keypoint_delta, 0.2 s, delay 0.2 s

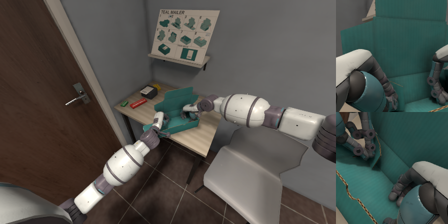R 145 624 573, -1 100 1, -68 -1 74, 37, tips 21 33 151, 29 92 154, 6 89 154. L -3 603 561, 45 67 59, 22 56 -80, 0, tips 19 -50 152, 25 -62 154, 9 -55 80. Base. Head 18 44. Camera 1426, 0 69 72, 100 0 0

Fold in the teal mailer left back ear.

R501528498513498489501502501t500493502i500499501m499502501 L473503478501503496499498503t502492496i502507497m500498495 B500500500
